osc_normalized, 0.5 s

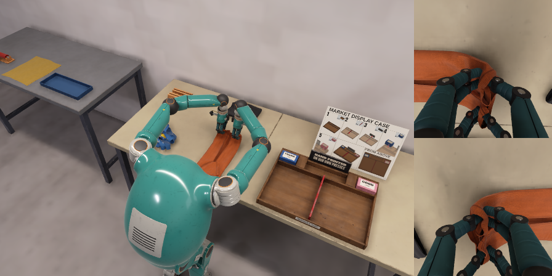R 617 -43 868, -1 3 -100, -100 -1 1, 1, tips 0 -9 143, 12 8 145, -12 9 146. L 614 56 869, 0 -3 -100, 100 0 0, 2, tips 0 10 143, 12 -9 145, -12 -9 145. Base. Camera -615 -545 2176, 61 35 -71, 49 -87 -1

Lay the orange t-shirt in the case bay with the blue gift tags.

[-0.149, 0.001, 0.238, 0.007, -0.253, -0.014, 1.00, 0.000, 0.000, 0.000, 0.000, 0.000, 0.000, 0.000, 0.000, 0.000, -0.150, -0.001, 0.241, -0.004, -0.253, 0.001, 0.99, 0.000, 0.000, 0.000, 0.000, 0.006, -0.003, 0.000, 0.000, 0.000, 0.000, 0.000, 0.000]
